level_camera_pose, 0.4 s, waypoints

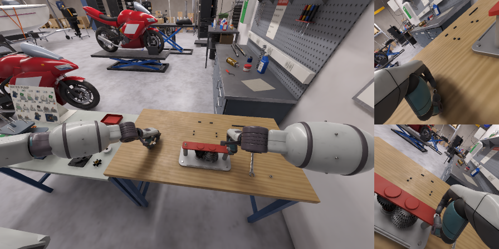R 223 554 388, 0 100 1, 12 -1 99, 0, tips 24 42 132, 27 71 135, 9 55 85. L -217 671 505, 1 100 1, -44 1 -90, 10, tips 24 -36 133, 26 -80 135, 8 -55 92. Base. Camera 670, 0 70 72, 100 0 0
R556639347500600501512499599000t500500500i500500500m500500500 L446668376501600501456501410010t500500500i500500500m500500500 B500500500

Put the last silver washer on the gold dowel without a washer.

R556641347501600500512500599000t501504499i501496499m500500498 L446668376501600500456501410011t499501500i499499501
